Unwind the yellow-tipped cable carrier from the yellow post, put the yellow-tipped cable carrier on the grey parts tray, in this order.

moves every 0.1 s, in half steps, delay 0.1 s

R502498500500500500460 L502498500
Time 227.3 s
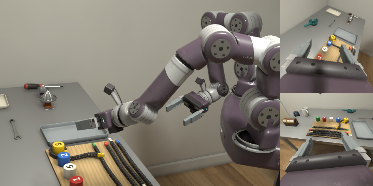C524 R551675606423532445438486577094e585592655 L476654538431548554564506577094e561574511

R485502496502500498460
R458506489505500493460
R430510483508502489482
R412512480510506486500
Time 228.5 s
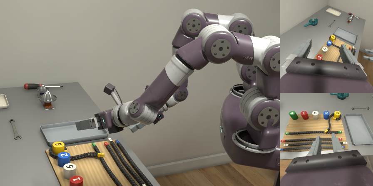C524 R505687596423558473455481587035e558584613 L476654538431548554563505577094e562574511

R416526481506534487500
R418526483496532487500
R422526484490530485500
R429524487484530486500
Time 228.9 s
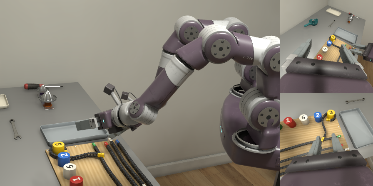C524 R486693592425566491474483595035e553589600 L476654538431548554563505577094e562574511

R446518491484524490500
R469508495489514496500
R488502498495508497500
hold
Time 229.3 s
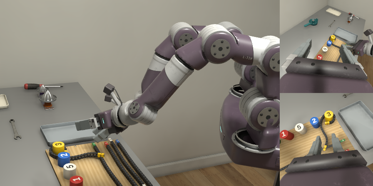C524 R476697590429570495487493599035e549594597 L476654538431548554563505577094e562574511

R502498502500500500500
hold
hold
hold
hold
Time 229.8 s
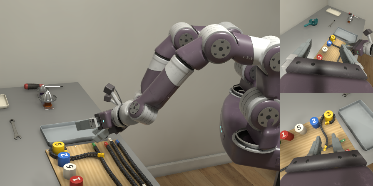C524 R476697590429570496487493599035e549594597 L476654538431548554564505577094e562574511

hold
R502496502
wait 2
R502502502
R492518501497502496500
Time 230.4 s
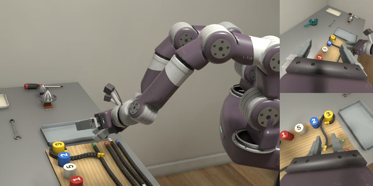C524 R476697590429570496487493599035e549594597 L476654538431548554564505577094e562574511

R482536501497506492500
R476548502496506490500
R478550500494504491500
R481546497
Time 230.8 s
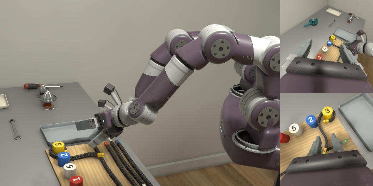C524 R472705590433574496490496599035e546600597 L476654538431548554563505577094e562574511

R487538496497502496500
R491530495
R493526495498500498500
R495518497
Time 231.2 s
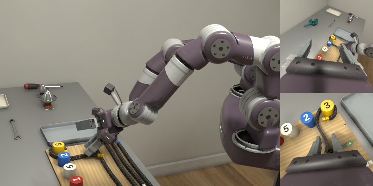C524 R469713589435576496491499600035e543609597 L476654538431548554564505577094e562574511

R500510498
Re511516502 Le496502501
R502500500
hold
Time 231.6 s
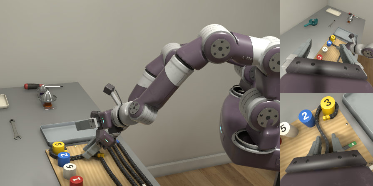C524 R468716589435576495491499600035e544613597 L476654538431548554564505577094e562574511

R500496502500500500464
hold
hold
hold
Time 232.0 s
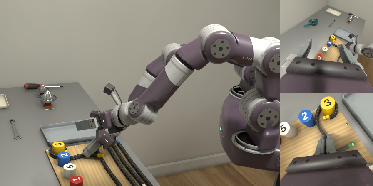C524 R468716589436576495491499600009e544614597 L476654538431548554564505577094e562574511

hold
hold
R507488503
R513476504500500498500
R520468509501502496500
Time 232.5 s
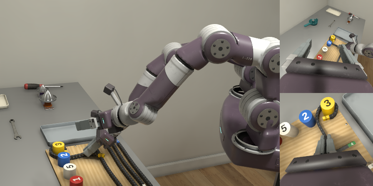C524 R468715589436576495491499600009e545613597 L476654538431548554564505577094e562574511

R526468512503502493500
R533470517503502495500
R540476520503504495500
R544480523503504495500
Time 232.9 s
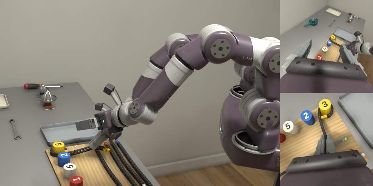C524 R474708592438578497493498600009e547604598 L476654538431548554564505577094e561574511

R549482525503506495500
R551484524504506497500
R549486525506504497500
R549486525505504495500
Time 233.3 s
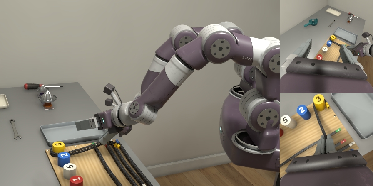C524 R484704596440580501496495600009e550597599 L476654538431548554564505577094e561574511

R549482526503504493500
R549478528503504495500
R549470528503504495500
R545460525
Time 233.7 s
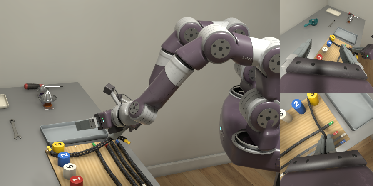C524 R492701601442581504498493600009e554590601 L476654538431548554564505577094e561574511

R536452524502502498500
R525458518
R516468512
R507482507
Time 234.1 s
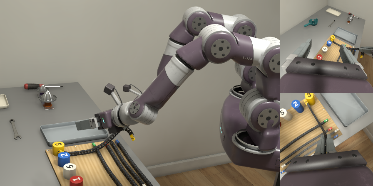C524 R500692606444582506499492600009e560581603 L476654538431548554564505577094e561574511

hold
hold
hold
hold
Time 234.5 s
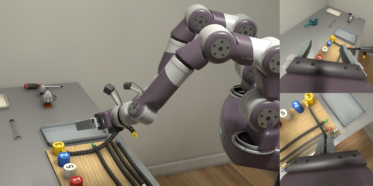C524 R501690607444583506499492600009e561579604 L476654538431548554564505577094e561574511

R489470496
R476442492499498504500
R464418492497496507500
R456408493495496507500
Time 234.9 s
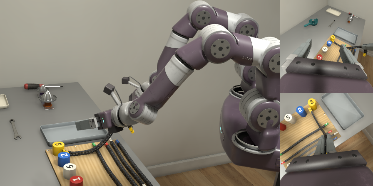C524 R497683605442582505499492600009e563575604 L476654538431548554564505577094e561574511

R449402498495494507500
R446402503495494507500
R447406509495494507500
R447406511495496507500
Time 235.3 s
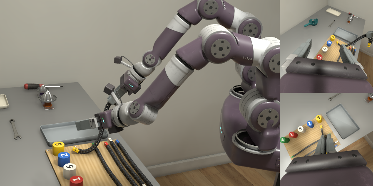C524 R488665605439579501496495600009e568566606 L476654538431548554564505577094e561574511

R446410515497494509500e502476514
R440416516497494509500
R434434519495494509500
R431450523495494509500
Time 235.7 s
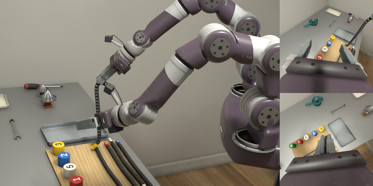C524 R474645609435576496491498600009e569561609 L476654538431548554564505577094e561574511

R432462529497494509500
R436470533497494509500
R439478534497496509500
R443484536499496508500
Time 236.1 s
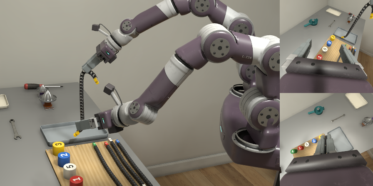C524 R460638615431572491487500599009e563566613 L476654538431548554564505577094e561574511

R445490537499494508500
R449496537497494509500
R455506538497494507500
R462516539499494506500
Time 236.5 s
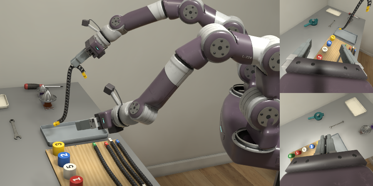C524 R448637622429569487483500598009e556574618 L476654538431548554564505577094e561574511

R468528538499492506500
R474538537499492506500
R480550530499492504500
R488558524498494502500
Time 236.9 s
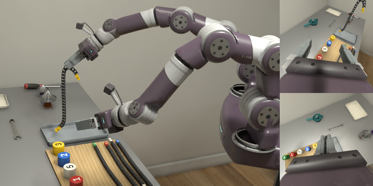C524 R441643630428567482477500597009e549585623 L476654538431548554564505577094e561574511

R494568515498494502500
R502572512500494502500
R511578506500494498500
R519580503499496496500
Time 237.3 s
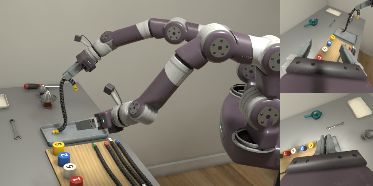C524 R440656633428566479473501596009e546597627 L476654538431548554564505577094e561574511

R524582500501496494500
R528580499501496494500
R535576500499496494500
R540574499499498492500
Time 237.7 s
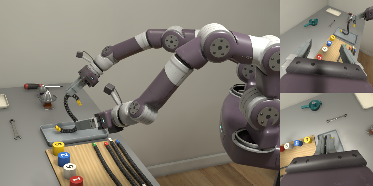C524 R445675633432569476469502595009e545605629 L476654538431548554564505577094e561574511

R541574501
R533572505501500494500
R516570514502500498500
R500566522500502502500
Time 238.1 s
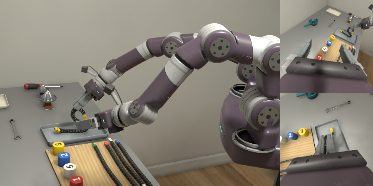C524 R451691634435572476468504595009e546612630 L476654538431548554564505577094e561574511

R488562528501504506500
R482558529502504510500 L502498500
R482552523502506512500
R483550519502508512500
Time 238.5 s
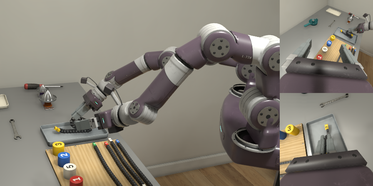C524 R449703639433570477470502595009e545627633 L476654538431548554564505577094e561574511

R486546512502510510500
R489540508502508510500
R493530505501506508500
R496518503501506506500
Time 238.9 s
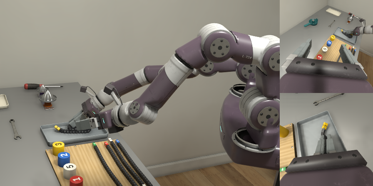C524 R446714642427566482475499597009e546643632 L476654538431548554564505577094e561574511

R500506500
hold
hold
hold
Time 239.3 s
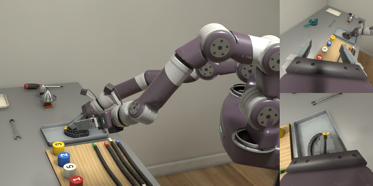C524 R445716643425564483477499597009e547647632 L476654538431548554564505577094e561574511

hold
hold
R504496497
hold
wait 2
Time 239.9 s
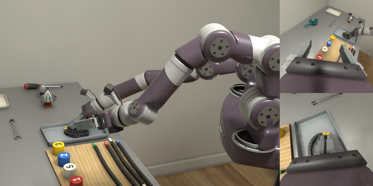C524 R445716643425564483477499597009e547647632 L476654538431548554564505577094e561574511

R502496500500500500519
hold
hold
hold
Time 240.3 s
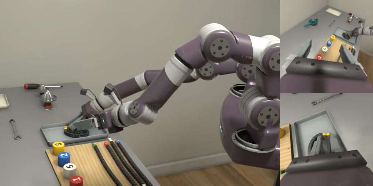C524 R445716643425564483477499597028e547647632 L476654538431548554564505577094e561574511

R506490499
R506476499500498498500
R508460501499496496500e489444508 Le500502500
R512448502499494494500
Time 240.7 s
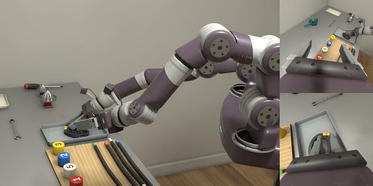C524 R445714643426565483477499597028e547645632 L476654538431548554564505577094e561574511

R517438505499494496507
R523434506499494494500
R528428510497494494535
R533420513497494494500
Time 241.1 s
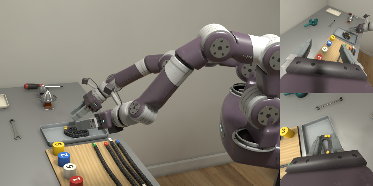C524 R448703644428567480473500596035e546629634 L476654538431548554564505577094e561574511

R539418516497494494500
R544416519
R543428517499496496500
R535446515
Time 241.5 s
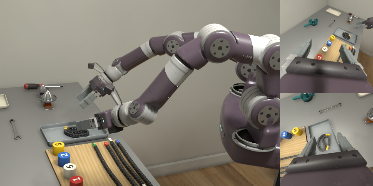C524 R455686647431568477470502595070e549610637 L476654538431548554564505577094e561574511

R524466508
hold
R504496501
hold
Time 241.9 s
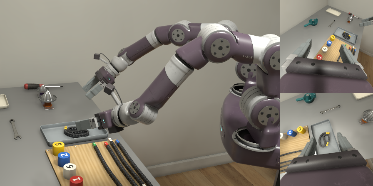C524 R460679649432569476469503595070e552601638 L476654538431548554564505577094e561574511

hold
hold
hold
hold
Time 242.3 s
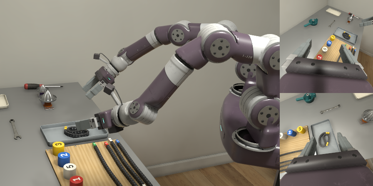C524 R460679649432569476469503595070e552601638 L476654538431548554564505577094e561574511

hold
hold
hold
hold
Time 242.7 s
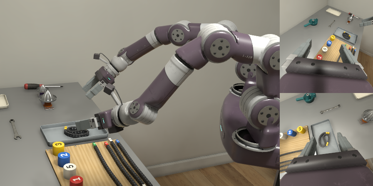C524 R460679649432569476469503595070e552601638 L476654538431548554564505577094e561574511

hold
hold
hold
hold
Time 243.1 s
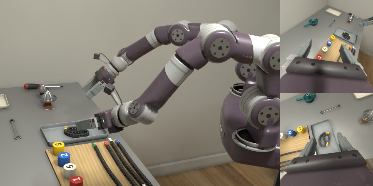C524 R460679649432569476469503595070e552601638 L476654538431548554564505577094e561574511

done
